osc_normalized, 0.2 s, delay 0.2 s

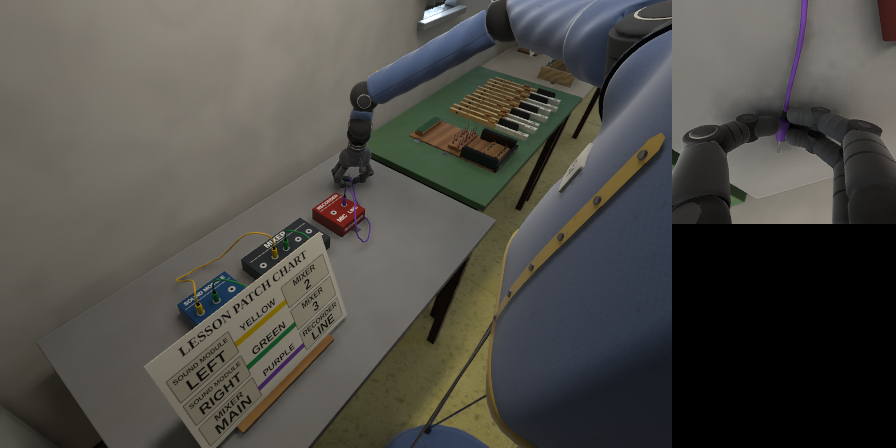R 656 -681 786, 11 -14 -98, 79 61 0, 7, tips 0 -17 158, 15 13 159, -15 13 160. Base. Camera 272 409 1665, 27 -67 -69, -91 -40 4

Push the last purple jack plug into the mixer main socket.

[0.001, 0.024, 0.106, 0.042, 0.019, -0.014, 1.00, 0.000, 0.013, -0.013, 0.000, -0.013, -0.007, 0.000, -0.018, -0.011, 0.000, 0.000, 0.000]
